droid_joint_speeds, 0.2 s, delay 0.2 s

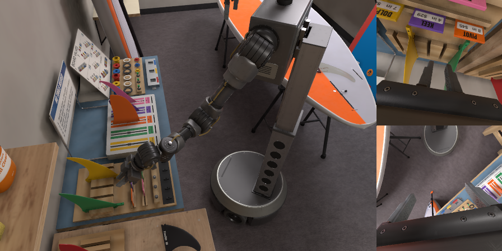R joints 139 18 -89 135 -63 43 -142, 302 -96 507, 0 0 -100, 0 100 0, 110. L joints 24 13 77 82 -21 -67 -23, 429 752 104, 54 41 -73, -60 80 0, 26. Torso joints 925. Base. Camera -126 1166 1105, 32 -60 -73, -89 -46 -1

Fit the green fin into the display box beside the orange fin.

[0.00, 0.01, -0.01, 0.00, 0.00, 0.00, -0.01, 0.00, 0.00, 0.18, 0.06, -0.23, -0.03, 0.06, -0.04, 0.76, 0.000, 0.000, 0.000, 0.00]
